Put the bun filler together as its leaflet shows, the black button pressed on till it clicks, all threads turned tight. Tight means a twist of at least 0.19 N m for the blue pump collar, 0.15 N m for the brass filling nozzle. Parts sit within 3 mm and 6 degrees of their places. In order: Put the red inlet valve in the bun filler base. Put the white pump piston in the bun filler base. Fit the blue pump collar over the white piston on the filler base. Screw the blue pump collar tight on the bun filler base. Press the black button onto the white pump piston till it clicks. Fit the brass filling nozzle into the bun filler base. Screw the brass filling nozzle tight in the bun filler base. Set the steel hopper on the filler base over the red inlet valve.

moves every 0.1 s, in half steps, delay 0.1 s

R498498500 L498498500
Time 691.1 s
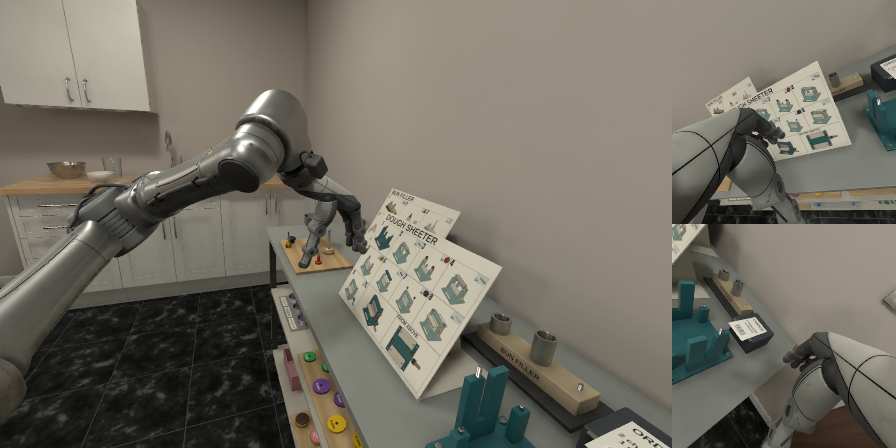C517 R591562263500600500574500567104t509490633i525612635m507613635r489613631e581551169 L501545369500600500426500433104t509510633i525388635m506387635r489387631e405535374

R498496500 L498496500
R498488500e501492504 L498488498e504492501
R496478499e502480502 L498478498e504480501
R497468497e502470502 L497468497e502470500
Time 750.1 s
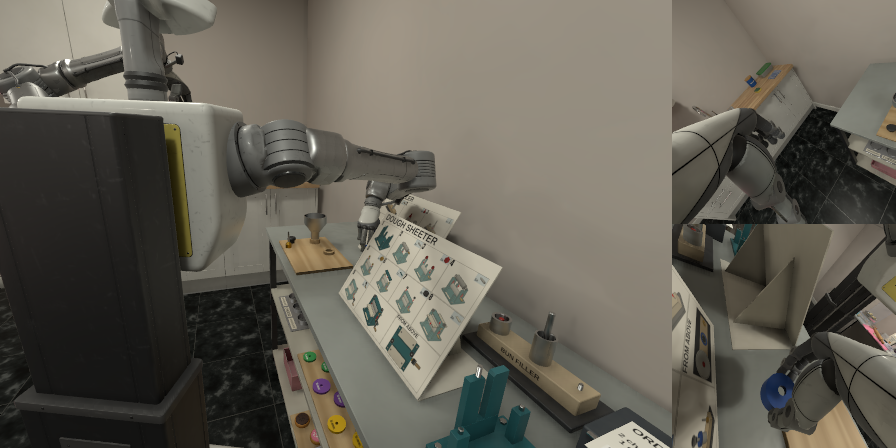C517 R536593502499600501464501407045t513519634i526580635m507581635r489547560e555517448 L365487531500600500492500400104t509510633i525388635m507387635r489387631e291477469

R576480421498466500500t501518497
R574478420498466500500t501518497
R572478418500466498500t501518497
R568476417500468498500t501518497
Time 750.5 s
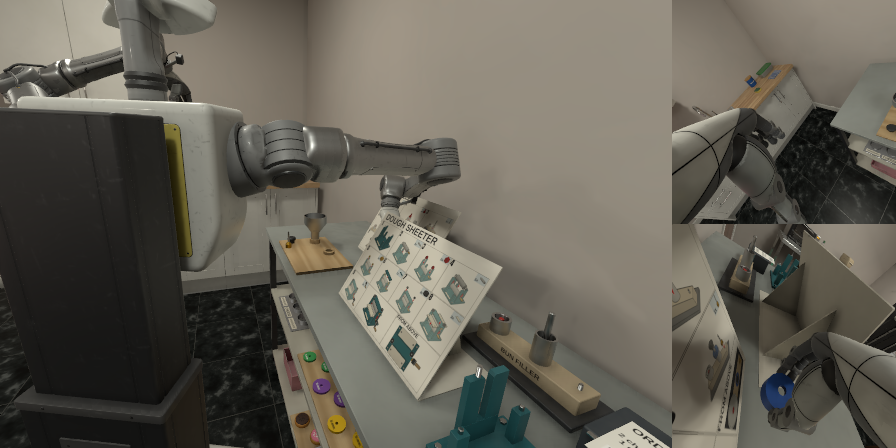C517 R553589485499600501489501401045t513519634i526580635m507581635r489547560e563509434 L365487531500600500492500400104t509510633i525388635m507387635r489387631e291477469

R566474417498468500500t501518497
R564474416498466500500t501518497
R560472415498466500500t501518497
R559470413498468500500t501518497
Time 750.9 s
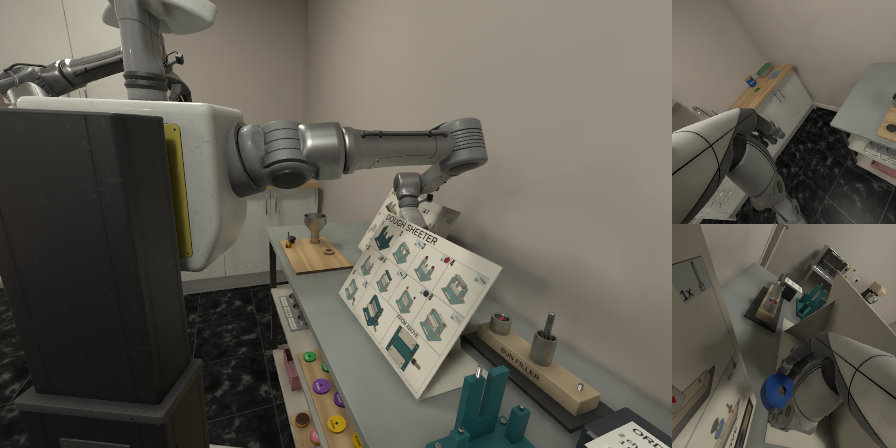C517 R568585468499600501514501401045t513519634i526580635m507581635r489547560e568498417 L365487531500600500492500400104t509510633i525388635m507387635r489387631e291477469

R557468413498468500500t501518497
R555468410500468500500t501518497
R554466410500466500500t501518497
R552466409500466498500t501518497
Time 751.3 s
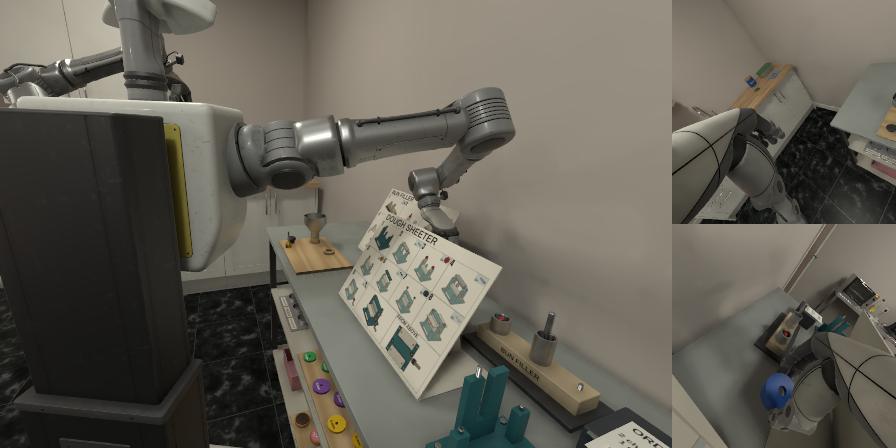C517 R581579449499600501538501407045t513519634i526580635m507581635r489547560e569486399 L365487531500600500492500400104t509510633i525388635m507387635r489387631e291477469

R548464408500468498500t501518497
R544462407498470500500t501518497e469442421
R542460407498476500500t501518497e464446424
R540460407500486500500t501518497e463450430
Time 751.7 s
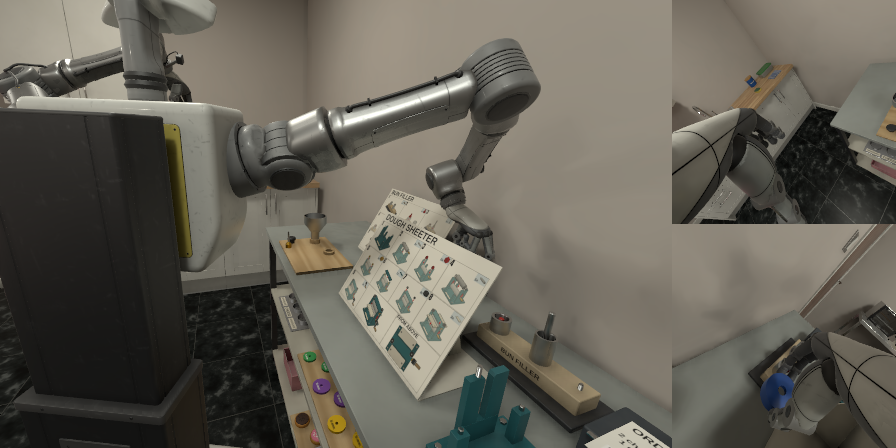C517 R593571427499600500561501421045t513519634i526580635m507581635r489547560e561469377 L365487531500600500492500400104t509510633i525388635m507387635r489387631e291477469

R536460404t501518497e459452435
R533458403t501518497e458456441
R531458402t501518497e455460445
R530458404t501518497e456464449
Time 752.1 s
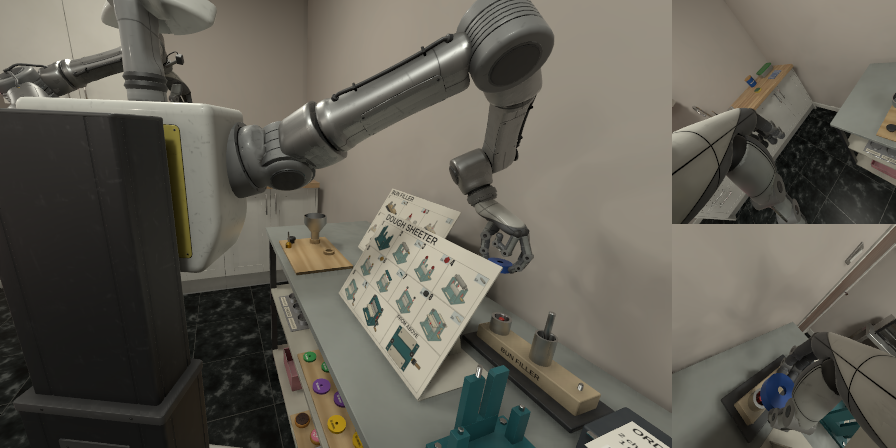C517 R601563409499600500565501424045t513519634i526580635m507581635r489547560e554461366 L365487531500600500492500400104t509510633i525388635m507387635r489387631e291477469

R529462408t501518497e457472453
R526466416t501518497e462478460
R521472425t501518497e469484466
R519478435t501518497
